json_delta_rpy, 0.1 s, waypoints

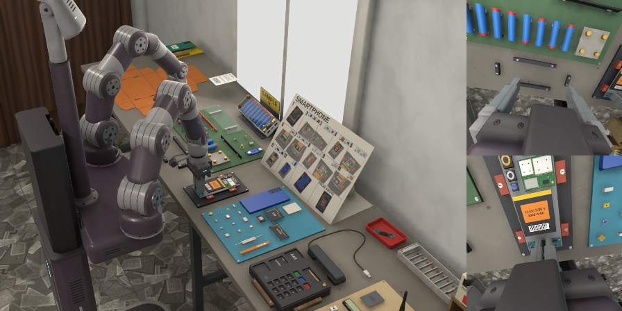R 356 71 29, 0 0 -100, 1 -100 0, 8. L 407 349 134, 0 0 -100, 0 -100 0, 94. Base. Camera -324 -1472 1354, 38 72 -58, 89 -47 0

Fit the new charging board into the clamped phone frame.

{"right": {"position": {"x": -0.2, "y": -0.3, "z": -1.5}, "rotation": {"roll": -0.2, "pitch": -0.2, "yaw": 0.0}, "grip": 0.17}, "left": {"position": {"x": -0.4, "y": -0.2, "z": 0.3}, "rotation": {"roll": 0.1, "pitch": 0.0, "yaw": 0.0}}, "base": {"forward": -0.6, "left": 0.7, "turn_left": 0.0}}
